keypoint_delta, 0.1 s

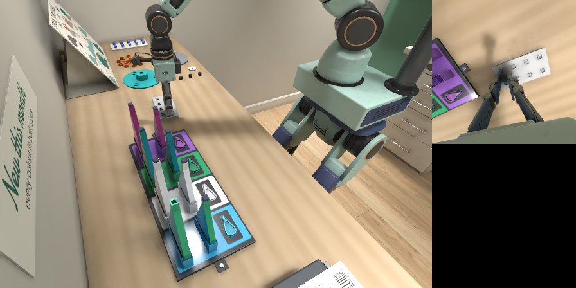R -149 504 718, 0 100 0, -25 0 97, 21. Base. Camera 543, 2 68 73, 100 -3 0

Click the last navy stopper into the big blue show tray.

R500500500497500512503500488 B500500500
